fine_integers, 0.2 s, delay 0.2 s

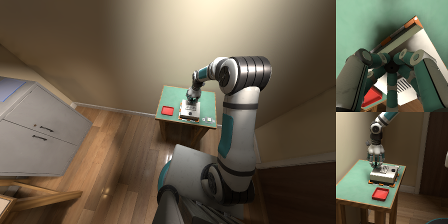R 590 194 93, 1 0 -100, -99 -10 0, 20, tips 0 -19 147, 17 -6 146, 11 14 146, -10 15 146, -17 -5 146. Camera 7 209 834, 48 16 -86, 31 -95 0
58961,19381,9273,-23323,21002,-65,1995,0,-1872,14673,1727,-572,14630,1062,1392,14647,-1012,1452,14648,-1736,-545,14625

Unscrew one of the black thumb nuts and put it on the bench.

61463,18253,9496,-19916,24294,-81,471,0,-1223,14350,813,-505,14201,606,714,14286,-509,748,14243,-1102,-268,14306
